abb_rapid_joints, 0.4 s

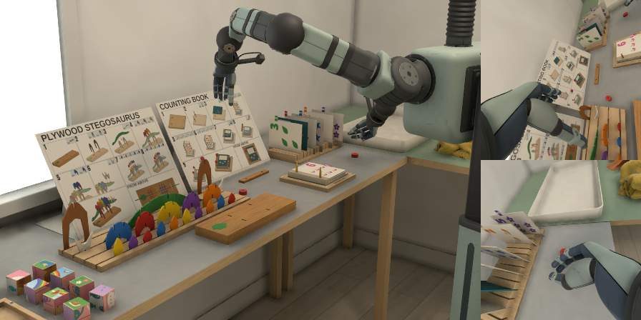R joints 80 45 78 95 44 47 59, 617 -237 108, 76 41 -50, 13 -85 -51, 7, tips 12 30 104, 20 49 105, 6 49 105, -8 34 56. L joints 148 61 36 92 50 -22 -79, 530 372 325, 0 1 -100, -91 41 1, 81, tips 13 10 103, 18 -89 104, 3 -89 105, -11 -90 102. Torso joints 748. Base. Camera -914 1408 694, 76 -57 -30, -60 -80 0
T_ROB_R: MoveAbsJ [80.2,45.1,77.8,95.0,44.3,47.5,59.2], vmax, fine, tool0;
T_ROB_R: g_MoveTo 6.7;
T_ROB_R: Set_thumb [12.1,29.7,104.1];
T_ROB_R: Set_index [20.3,48.5,105.0];
T_ROB_R: Set_middle [5.7,49.4,105.1];
T_ROB_R: Set_ring [-8.2,33.9,55.6];
T_ROB_L: MoveAbsJ [148.0,60.8,36.4,92.3,49.6,-22.1,-78.7], vmax, fine, tool0;
T_ROB_L: g_MoveTo 80.6;
T_ROB_L: Set_thumb [12.6,10.3,103.3];
T_ROB_L: Set_index [17.7,-89.0,104.3];
T_ROB_L: Set_middle [3.4,-89.5,105.3];
T_ROB_L: Set_ring [-10.6,-90.1,102.1];
Set_torso [748.3];
Set_base [0.0,0.0,0.0];

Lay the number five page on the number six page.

T_ROB_R: MoveAbsJ [85.1,42.3,67.5,82.7,30.8,49.8,41.0], vmax, fine, tool0;
T_ROB_R: g_MoveTo 6.4;
T_ROB_R: Set_thumb [12.2,30.0,104.1];
T_ROB_R: Set_index [20.3,48.0,105.0];
T_ROB_R: Set_middle [5.2,49.1,105.1];
T_ROB_R: Set_ring [-8.2,34.2,55.1];
Set_base [0.1,-0.1,0.0];
